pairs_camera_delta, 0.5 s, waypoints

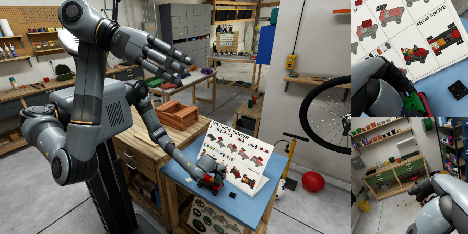R -6 -129 422, 78 30 55, 42 40 -81, 96, tips 17 -13 122, 29 106 123, 6 107 125, -18 107 121. L 242 346 1001, 9 89 45, -62 41 -67, 25, tips 17 -23 124, 25 -64 125, 6 -64 125, -14 -43 57. Base. Camera 1687, -7 -89 -46

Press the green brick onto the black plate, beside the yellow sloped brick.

R: position x=+0 y=+0 z=+0 thumb thumb_x=+0 thumb_y=+0 thumb_z=+0 index index_x=+0 index_y=+0 index_z=+0 middle middle_x=+0 middle_y=+0 middle_z=+0 ring ring_x=+0 ring_y=+0 ring_z=+0 | L: position x=+0 y=+4 z=+3 rotation rx=+0.1 ry=+0.9 rz=+0.5 grip=-15 thumb thumb_x=+6 thumb_y=-42 thumb_z=-18 index index_x=-2 index_y=+24 index_z=-10 middle middle_x=+0 middle_y=+20 middle_z=-9 ring ring_x=+0 ring_y=+0 ring_z=+0 | base forward=+0 left=+0 turn_left=+0.0
